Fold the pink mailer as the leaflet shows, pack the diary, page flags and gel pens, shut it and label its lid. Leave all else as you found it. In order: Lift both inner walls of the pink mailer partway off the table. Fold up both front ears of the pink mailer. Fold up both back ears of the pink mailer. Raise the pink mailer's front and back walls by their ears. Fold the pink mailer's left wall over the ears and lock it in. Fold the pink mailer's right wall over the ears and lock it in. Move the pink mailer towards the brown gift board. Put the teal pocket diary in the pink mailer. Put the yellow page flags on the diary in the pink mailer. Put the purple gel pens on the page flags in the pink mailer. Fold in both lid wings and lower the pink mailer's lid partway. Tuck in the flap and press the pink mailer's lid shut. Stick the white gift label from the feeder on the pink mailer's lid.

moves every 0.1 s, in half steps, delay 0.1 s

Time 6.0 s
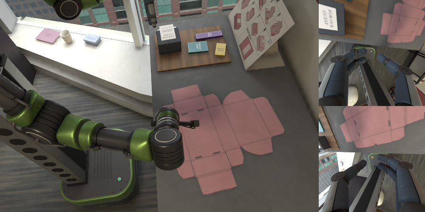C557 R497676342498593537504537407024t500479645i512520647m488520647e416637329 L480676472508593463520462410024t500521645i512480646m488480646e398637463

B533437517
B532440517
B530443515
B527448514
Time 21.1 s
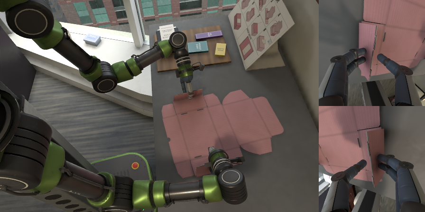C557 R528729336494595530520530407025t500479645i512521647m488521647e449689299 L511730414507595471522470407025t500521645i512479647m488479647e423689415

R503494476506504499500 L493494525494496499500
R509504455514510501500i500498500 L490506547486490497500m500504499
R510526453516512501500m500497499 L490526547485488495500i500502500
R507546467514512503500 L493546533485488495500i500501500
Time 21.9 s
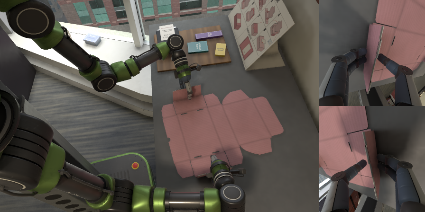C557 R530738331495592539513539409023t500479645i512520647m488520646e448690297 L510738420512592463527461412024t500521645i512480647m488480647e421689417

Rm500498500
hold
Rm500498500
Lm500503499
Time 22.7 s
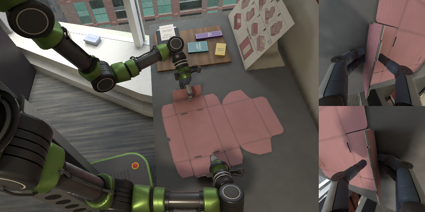C557 R529738331495593537513537408025t500479645i512521647m488522647e448690297 L510738420511593465528463411025t500521645i512479647m488478647e421690417

R488460526477492495500m500495499 L501460478523510507500i500502499
R488456530470492496500m500494499 L502454472527510508500m500506499
R487458532470492496500i500497499m500493499 L502456470527508508500
R490466527476494497500 L503466474523506505500i500504499m500507499
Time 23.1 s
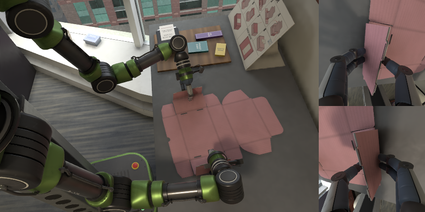C557 R528732335496597523517523404026t500479645i512523647m488523648e447690299 L510732417506597477524477406026t500521645i512478647m488478647e422689415

Ri500495499m500492498
R496490509494498499500m500491497 L500490490i500505499m500508499
R497496505
Ri500495498m500491497 Li500505498
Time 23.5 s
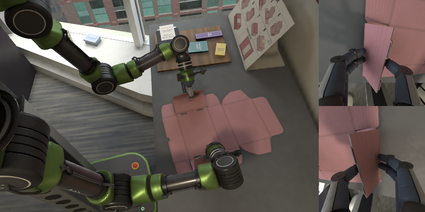C557 R528729336497599517519517403025t500479645i512521647m488521647e448690300 L510730415504599484523483404025t500521645i512479647m488479647e423689414

Li500505498m500508498
hold
Ri500496499 Li500505499
Rm500492498 Lm500508498
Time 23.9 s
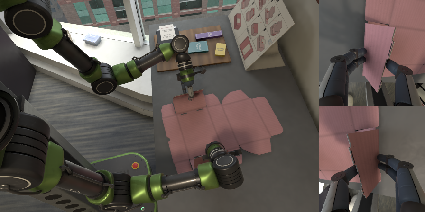C557 R528729336497599517519517403024t500479645i512520646m488520646e448690300 L510730415504599484523483404024t500521645i512480646m488479647e423689414

R496498507498500500500 L500496492502500500500
R492490517490498498500 L502490482510502502500
R492486521488498498500 L501486478512502502500
R490484516 L499486485
R495494497504502501500i500496500 L495494503496500499500
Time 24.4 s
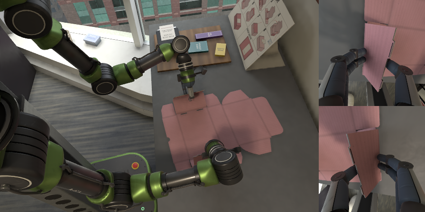C557 R527728338498599512520512403024t500479645i512520646m488520646e448690302 L511728414503599489522488403024t500521645i512480646m488479647e424689413

R501506474520504504500m500492498 L492504527480496496500m500508497
R506520454532506505500 L488518547469494491500
R508532444540508506500 L487530554461492490500m500505498
R509538447540508506500i500501500 L487538552461492490500i500498500m500503499
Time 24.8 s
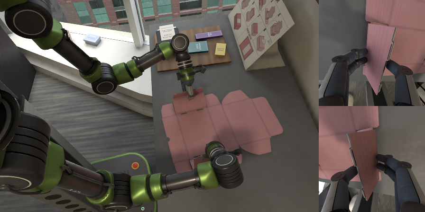C557 R528729334496598522518522404020t500479645i512517646m488516645e447690299 L510729418505598479524478405020t500521645i512484646m488484645e422689415

R507536455534508505500i500503500m500499500 L489536543467494491500i500497501m500501500
R507528469524506503500m500502501 L493528531477494493500m500498501
R502518482m500505501 L496518518i500498501m500495502
R500508492m500506501 L496508507494498499500
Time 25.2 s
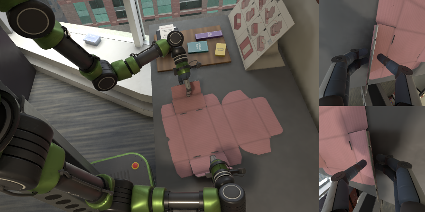C557 R529735328494592539513539409020t500479645i512519646m488515646e448690296 L508735424511592462525461412021t500521645i512481646m488485645e422689419

R499502496502500500500 Lm500496501
hold
hold
R487490501 L488492498
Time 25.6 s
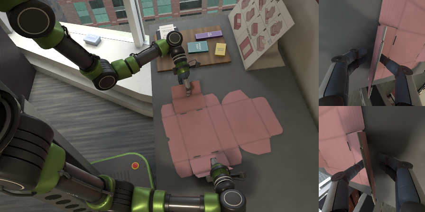C557 R529735327494591540513541410023t500479645i512519646m488520646e449689296 L508735424511591461526459412023t500521645i512481647m488481647e422689419

R473484501 L473486494
R444486494 L445486489
R417490487 L418490483
R396496480 L396494478
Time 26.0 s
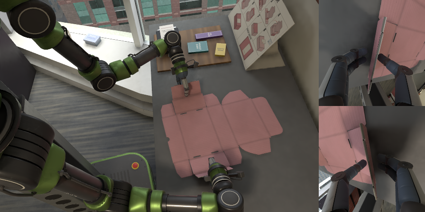C557 R525734327494591540513541410023t500479645i512519646m488520646e442691296 L504734423511591461526459412023t500521645i512481647m488480647e416691416

R388498481 L389498475
R400506489500502500500 L406506470
R422514502502502502500 L431516467498500500500
R450526516504502503500 L462526466496498499500
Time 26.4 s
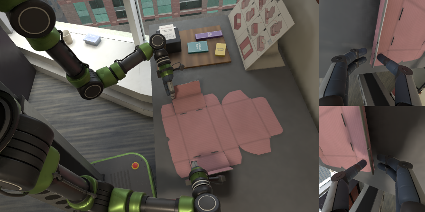C557 R507734324495591541512541410023t500479645i512519646m488520646e426693297 L486734418512591461526459412023t500521645i512481647m488480647e403693408

R470532526506502501500 L485530464494498499500
R484530529 L499528467
R490522527504502501500 L502520472496500499500
R493510523504502501500 L501508478494500499500
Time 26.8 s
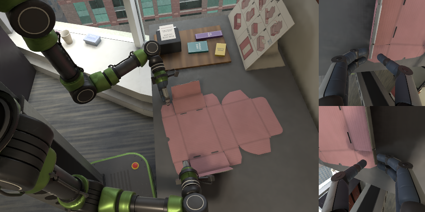C557 R503738328494590543511543410023t500479645i512519646m488520646e422693298 L485739414513590459526457414023t500521645i512481647m488480647e400693406

R494500519508500502500 L500498480491500496500
R496490511518502502500 L501488488483498494500
R496482507528502502500 L499480494473496492500
R496472507530506502500m500495500 L499472494471494492500m500505499
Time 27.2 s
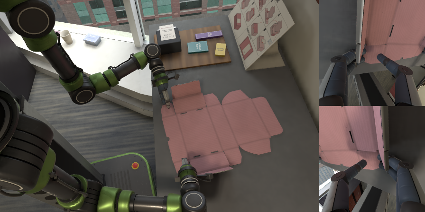C557 R502738330494588547510548413028t500479645i512523647m488525647e422693298 L485738411514588454526452416028t500521645i512477648m488475648e400693406

R496462511526508501500i500495499m500492499 L501462488475492493500i500505498m500508498
R494454521516506501500i500493498m500489498 L501454478487494495500i500507498m500511498
R490452530506502501500i500490498m500485497 L503452466496498497500i500509497m500514497
R486454546490496500500i500497499m500479496 L506456450510504502500i500507498m500517497
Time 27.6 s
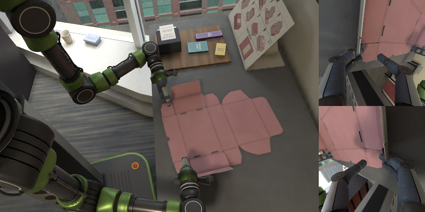C557 R502732332495582557507557418031t500479645i512521646m488535649e421693298 L486732410519582446527443423031t500521645i512478647m488468648e399693405

R484460558478492499500m500474495 L509462438521508506500i500501500m500522496
R481472572468490497500m500470494 L511474429532510511500i500499501m500526495
R480486577464490497500i500501501m500466493 L513488421536512512500m500530494
R478504585466488495500m500466493 L514504413533512509500m500527495
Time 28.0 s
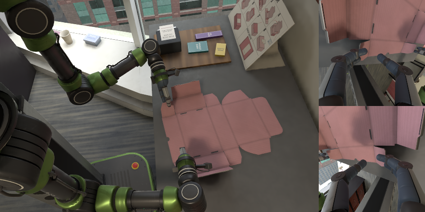C557 R501724339494590543512544411027t500479645i512519646m488528646e421693298 L487724403513590458525456414024t500521645i512482646m488478645e398693405

R480516588472488496500m500480496 L516516415527512508500i500494502m500514498
R481526582486490497500i500510504m500498500 L514526421514508503500i500488505m500504500
R482538574502494500500i500515506m500513504 L513536427498506500500i500485506m500491503
R486550558520496504500i500518506m500517505 L510548441480502496500i500482507m500486504
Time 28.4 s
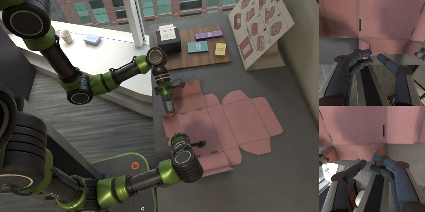C557 R498726352494595530519530407009t500479645i512509642m488503642e422693297 L490726390507595470521470407010t500521645i512491642m488496642e399693405

R489556543531498507500i500520507m500514504 L505556456469502493500i500480507m500486504
R492552527535500507500i500505501m500511503 L504552472467500493500i500497501m500487504
R495544515529502506500i500498499m500505501 L501544486471500494500i500503499
R496528507520502504500i500495498 L499528494i500506498m500497500
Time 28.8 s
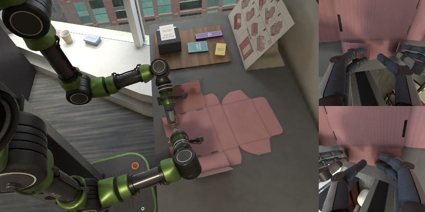C557 R496735359490590543519544412026t500479645i512525648m488520646e421693297 L491735382509590457519456412026t500521645i512475648m488481647e398693405

R497516504i500495499m500499500 Li500505498m500500499
R498508502m500499500 L498506498496500499500i500503499
Ri500499501 Li500501500
Lm500499501
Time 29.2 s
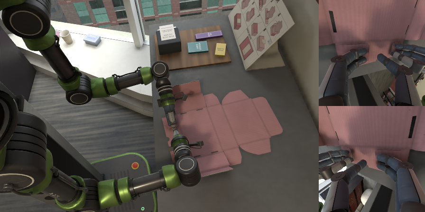C557 R496737360490587549518550415022t500479645i512518646m488518646e421693297 L491737382510587451518450415022t500521645i512482646m488481645e398693405

Rm500502501
R498496500i500502501m500503502 L498494502i500499501m500498502
R499484494498500500500i500503501 L498482508502500500500i500498501
R501462484496500499500 L496462518504500501500m500497502
R506438473492500498500m500503501 L494438527508500500500
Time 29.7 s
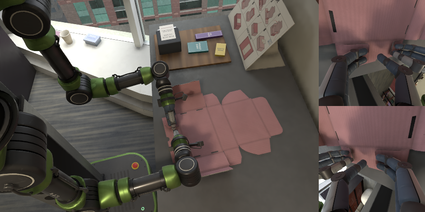C557 R496736359489587548518550415023t500479645i512519647m488519647e421693297 L491736383510587452518450415023t500521645i512481646m488480647e398693405

R514422460492500498500 L498422540508500500500
R531416451492500498500 L509416555508498502500
R556422446496502499500m500499499 L530422572m500501499
R583434446498504500500 L556434583502496500500
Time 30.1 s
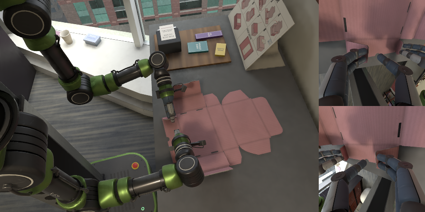C557 R499724353490589545518546413024t500479645i512520647m488521647e425693298 L491724389510589455519454413024t500521645i512481647m488479648e401693406

R608452451 L582452587500496500500
R627470461500506500500 L603470585500494500500
R639482470500506500500 L616484581500494500500
R644490477500506500500 L622490579500494500500
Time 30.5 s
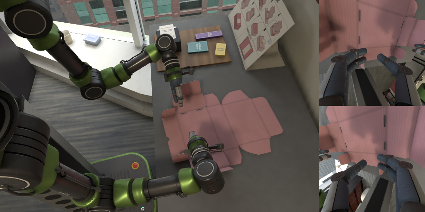C557 R520716345492589545515546413023t500479645i512520647m488520646e442691299 L507717405511589455522454414024t500521645i512481647m488480647e418691413

R647492480500506498500 L627492578500494500500
R647494482500506498500 L627492576498492498500
R633508479500506498500 L614506571500492498500
R609532478496506499500 L591532562504494499500
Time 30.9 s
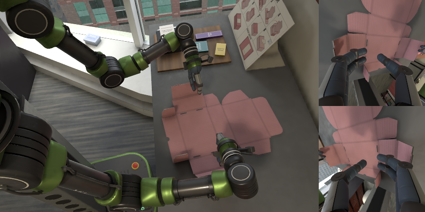C557 R541716343493588546513547412023t500479645i512520647m488520646e464684299 L525716416512588455524453415024t500521645i512481647m488480647e437683423

R572560476494506499500 L557560549508496502500
R536580477490504498500 L526580534510498502500
R510584480491502496500 L504582521510498500500
R497572485491500496500 L493572513508500500500
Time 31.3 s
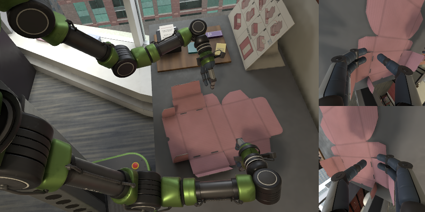C557 R553725339494590543511544411023t500479645i512520647m488520646e471680298 L535725424512590458526456414024t500521645i512481647m488480647e444678426

R494550491 L490552508506500499500
R495528495 L493528505504500501500
hold
hold
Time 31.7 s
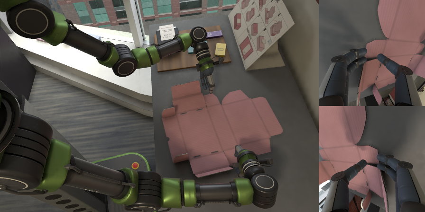C557 R552734338495591541511541409023t500479645i512520647m488520646e471680298 L534734425512591461526459413024t500521645i512481647m488480647e444678427

hold
hold
R498510502 L498512498498500500500
R497522504502502500500 L499524496496500499500
R496530507504502501500 L502532492495500497500
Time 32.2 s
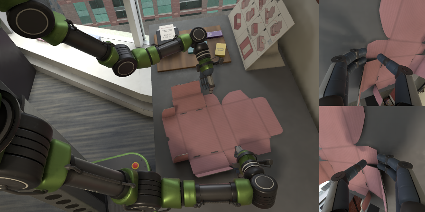C557 R552735338495591540511541409023t500479645i512520647m488520646e471680298 L534735425512591461527459413024t500521645i512481647m488480647e445678427

R496530511506502501500 L501530488495500497500
R494520517 L502520482
R494510519504500501500 L502508480496500499500
R494498517510500500500 L502496482490498498500
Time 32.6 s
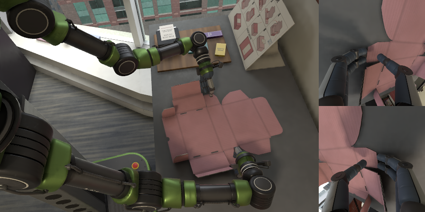C557 R552739340495590543510543410024t500479645i512520647m488520646e472680299 L535739423513590458526456414023t500521645i512481647m488480646e445678427

R496488511518502502500 L501488488483498494500
R494482507526504501500m500497500 L498480491475496493500
R494474507530504502500i500498499 L497474493471496492500m500505499
R494464511526506503500i500495499m500492499 L498464489475494493500i500505499m500508499
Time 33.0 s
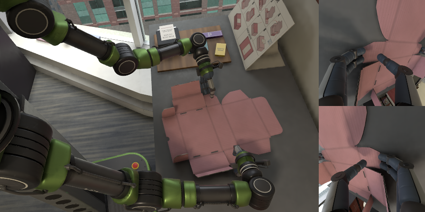C557 R552737341495586551509551414029t500479645i512524648m488527648e472680297 L535737422516586451526449418029t500521645i512476648m488473648e445677428

R492458517518506502500i500493498m500489498 L500458482m500511498
R490454529506502501500i500491498m500486497 L503454468495498497500i500508498m500513498
R487456542496498499500m500483497 L505454456504502501500i500510497m500516497
R487460554484494499500i500499500m500477496 L508460442515506505500i500504499m500519496
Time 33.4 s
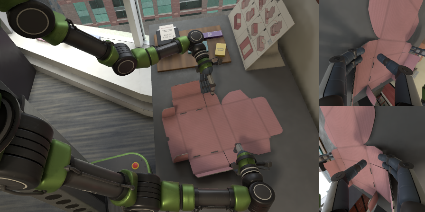C557 R552731343495582557507557418030t500479645i512519646m488534649e470681298 L535731420519582446526443422030t500521645i512480647m488468649e443679427

R484468566472490498500m500474494 L510470431527508510500i500499500m500523495
R482482576466490497500m500471493 L512484423534510511500m500525494
R481496582464488497500m500472493 L513498419536512512500m500519496
R481510582468490495500i500505502m500484497 L514506423533512509500m500506500
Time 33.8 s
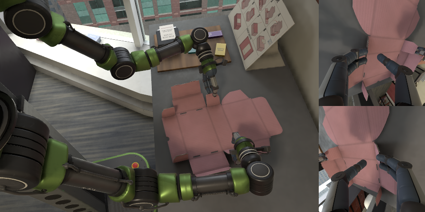C557 R549724351494591542513542410016t500479645i512513644m488513643e469681304 L537725411512590459525457413017t500521645i512481646m488492642e445679420

R481516580475490495500i500511505m500502502 L512508425525510505500m500498503
R480528574488492498500i500515506m500512505 L511520427510508500500m500493504
R482538566504494501500i500518507m500514505 L510532433494506499500m500490504
R485550550522496505500i500519506m500515504 L507544446478504495500m500488504
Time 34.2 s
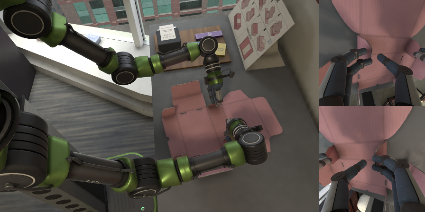C557 R547726364495595530519530407013t500479645i512510643m488509643e469680310 L539727400507595470521469407017t500521645i512481646m488494643e447679415

R490554537531498507500i500510503m500514504 L506550460469502493500m500486504
R493548523533500507500i500498499m500509502 L503546476469500491500m500488503
R495540513527500506500i500495498m500503500 L501540488473498492500
R494526507i500494498m500498499 L499526494m500497501
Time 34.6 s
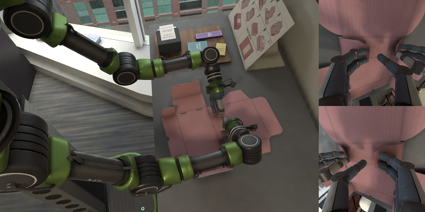C557 R546735370490589544518545412027t500479645i512524648m488523648e471679309 L541735393509589456518455413023t500521645i512480646m488481647e448678416

hold
Rm500498500 L498506498496500499500
R498506502502500500500 Lm500498501
Ri500501501m500500501
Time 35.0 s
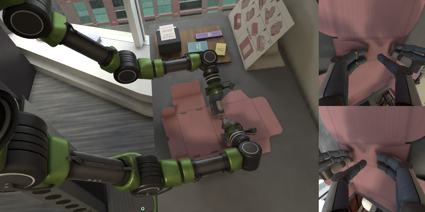C557 R545737370490587548518549415022t500479645i512518646m488519646e472679309 L541737393511587451518450415023t500521645i512481646m488481646e449677417

Li500499501
Ri500502502m500502502
R498496498i500503502m500503502 L498496502m500497501
R500482492498500500500 L494484507502500500500
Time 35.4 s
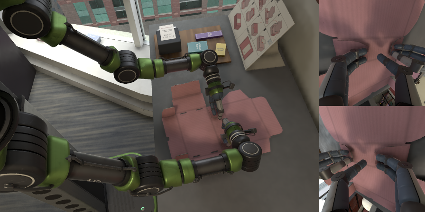C557 R545737370490587549518550415021t500479645i512518646m488518646e472679309 L541737393511587451518450415023t500521645i512481646m488481646e449677417

R502462482496500499500i500504502m500504502 L492462517504500501500m500496502
R502436472492500498500i500503501m500503501 L490438527508500502500
R497418456490500498500i500501500m500501500 L489424534512500502500m500498501
R490412441488500498500i500499499m500499499 L489424541518500504500
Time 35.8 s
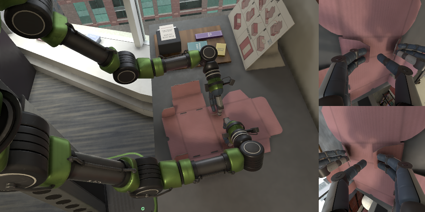C557 R546729366490588546518547414024t500479645i512521648m488521648e470680308 L540729396510588454518453414025t500521645i512480647m488478648e447679417

R474420429488502491500i500499499m500499499 L491434545523500507500m500502499
R452436427484504480500 L493450545530502512500
R427460438484506470500 L498466540532502521500m500502499
R412480453483508462500 L499480533535504528500
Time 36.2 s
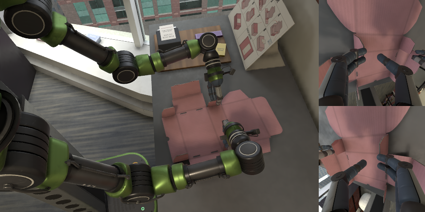C557 R540718355499592539520538410023t500479645i512520647m488520647e460685304 L539721403504594467520467408024t500521645i512480647m488479647e448678418

R405494468485508456500 L501492525533506536500
R403502478487510454500 L503500517531506539500
R404506480487510452500 L503506513528506541500
R404508482487510452500 L504508511527506538500
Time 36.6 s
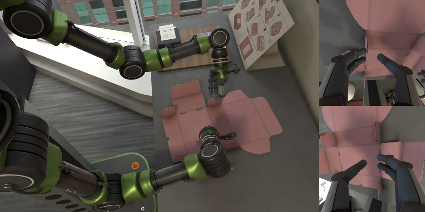C557 R526718350524592531523526406023t500479645i512520647m488520647e434692300 L539720407484597484522487403024t500521645i512480647m488479647e459670417

R404508482486508450500 L502506509522504531500
R404508480486508450500
R404506480486508450500
R404508480487510452500
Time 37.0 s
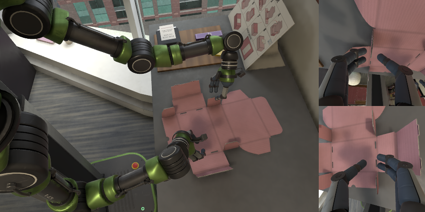C557 R512719347550584523524512404023t500479645i512520647m488520647e407691293 L539721409470595493521499402024t500521645i512480647m488479647e466663416

R412506482489508455500
R424506482490508461500
R446504487492506472500
hold
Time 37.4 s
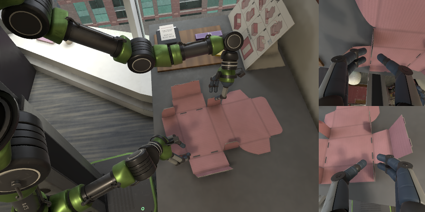C557 R499720344568572515521501402023t500479645i512520647m488520647e388684280 L539721409470595493521500402024t500521645i512480647m488479647e467663416

hold
hold
hold
hold
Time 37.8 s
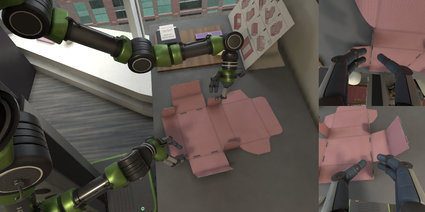C557 R498720344570570514520500402023t500479645i512520647m488520647e386683278 L539721409470595493521500402024t500521645i512480647m488479647e467663416

R496508501500498498500 L496506499
R495520503 L496516501
R495530505502498498500 L496526501502502500500
R495538505 L496530501
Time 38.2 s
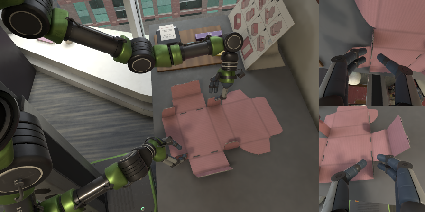C557 R498723344571569515521500402023t500479645i512520647m488520647e386683278 L538724409470595493521500402024t500521645i512480647m488479647e466663416

R495538503 L498532502
R496540501 L496532499500500500500
R498536502 L498530500
R498532500 L498526500
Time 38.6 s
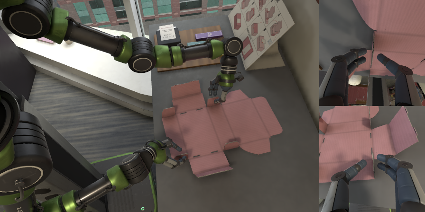C557 R497729344571569516521501402023t500479645i512520647m488520647e386683277 L538729409470595494520500402024t500521645i512480647m488479647e467662416

R498520500 L498518500
R498510500
hold
hold
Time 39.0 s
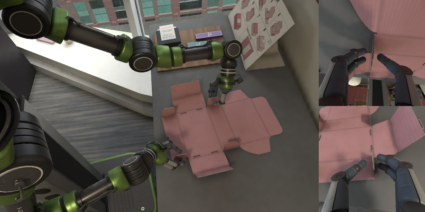C557 R498732344571569516521501402023t500479645i512520647m488520647e386683278 L538731409470595494520500402024t500521645i512480647m488479647e468662416

hold
Rt500505500i500495500m500495500 Lt500495500i500506500m500506500
hold
Ri500495500m500495500 Lt500495500i500506500
Rt500505500i500495500m500495500 Lt500495500i500506500m500506500
Rt500505500i500495500m500495500 Lt500495500i500506500m500506500
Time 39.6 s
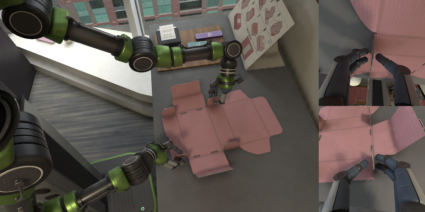C557 R498732344571569516521501402014t500484645i512515647m488515647e386683278 L538731409470595494520500402014t500516645i512486647m488485647e468662416

Ri500495500m500495500 Lt500495500i500506500m500506500
Rt500505500i500495500m500495500 Lt500495500i500506500m500506500
Rt500505500i500495500m500494500 Lt500495500i500506500m500506500
Rt500505500i500495500m500494500 Lt500495500i500505499
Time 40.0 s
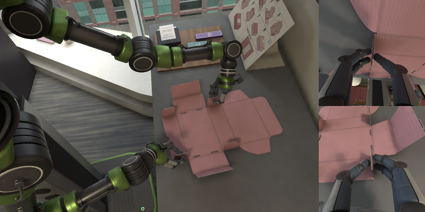C557 R498732344571569516521501402003t500490645i512510647m488510647e386683278 L538731409470595494520500402002t500510646i512492647m488492647e468662416

Rt500501500i500499500m500498500 Lt500496498i500505498m500504498
Rt500508496i500494497m500493496 Lt500487493i500511494m500510495
Rt500517490i500487493m500486492 Lt500480488i500517491m500516491
Rt500522487i500483491m500482490 Lt500478487i500518490m500517491
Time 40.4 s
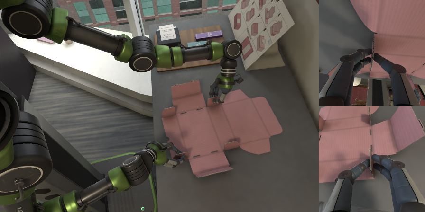C557 R497732344571569516521501402000t500492645i512507647m488508647e386683278 L538731409470595494520500402000t500509645i512494647m488494647e468662416

Li500519491m500517491
hold
R500498500499500504500i500483492 L496496499501500496500
R504496501498498510500 L492496498502500490500i500519490
